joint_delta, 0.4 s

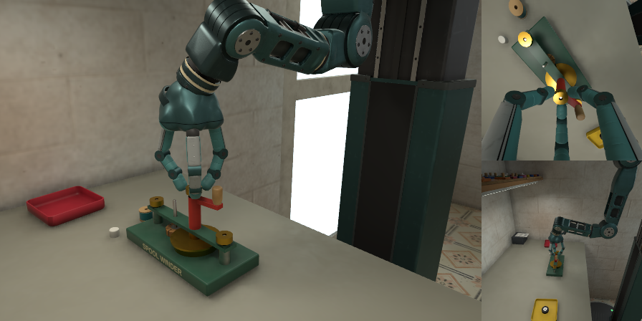R joints -12 -1 102 -36 -83 -117, 407 3 132, 0 0 -100, -60 80 0, 25, tips 0 -22 152, 18 10 152, -18 10 152. Torso joints 834. Base. Camera 628 484 340, -51 -80 -31, -84 54 0

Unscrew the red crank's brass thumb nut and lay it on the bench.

R498598380462212894497t500505501i499500500m501500500
